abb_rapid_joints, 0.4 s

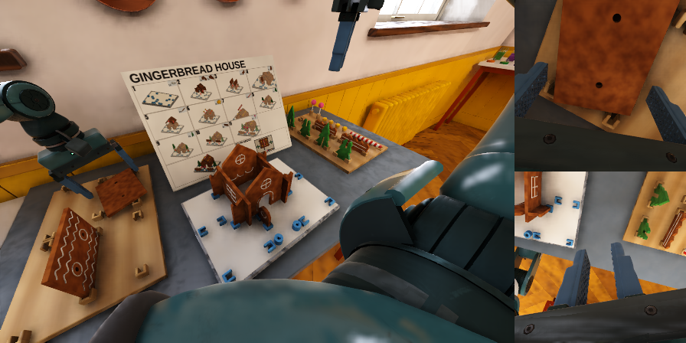R joints 166 61 -133 92 -57 115 -4, 351 -391 291, 0 1 -100, 50 -87 -1, 24. L joints 110 20 -117 67 123 -74 52, 568 109 45, -2 -16 -99, -24 96 -15, 105. Torso joints 250. Base. Head -32 43. Camera 100 -44 364, 62 -39 -68, -53 -85 0
T_ROB_R: MoveAbsJ [165.7,60.7,-133.3,92.2,-56.7,115.3,-4.1], vmax, fine, tool0;
T_ROB_R: g_MoveTo 24.0;
T_ROB_L: MoveAbsJ [109.7,20.2,-117.5,67.3,123.1,-74.4,52.0], vmax, fine, tool0;
T_ROB_L: g_MoveTo 104.6;
Set_torso [250.1];
Set_base [0.0,0.0,0.0];
Set_head [-32.3,42.8];

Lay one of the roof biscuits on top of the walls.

T_ROB_L: MoveAbsJ [108.8,20.1,-117.6,67.6,122.4,-73.3,52.4], vmax, fine, tool0;
Set_base [-0.2,-0.3,0.0];
